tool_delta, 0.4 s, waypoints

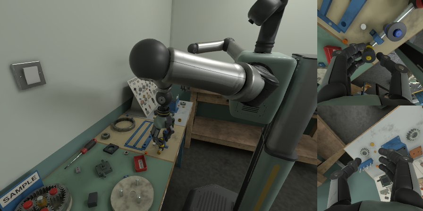R 245 379 1180, 1 100 1, -74 1 -67, 43, tips 0 -31 145, 23 28 146, 0 29 147, -23 29 146. L 32 479 624, 0 100 -1, 93 0 36, 35, tips 0 24 145, 23 -19 146, 0 -29 147, -23 -19 146. Base. Camera 553, 1 42 91, 100 -3 0

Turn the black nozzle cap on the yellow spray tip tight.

R500500500500500500499t500500500i500501500m500500500r500500500 L502499499500501402509t500506500i500490501m500497499r500491500 B500500500
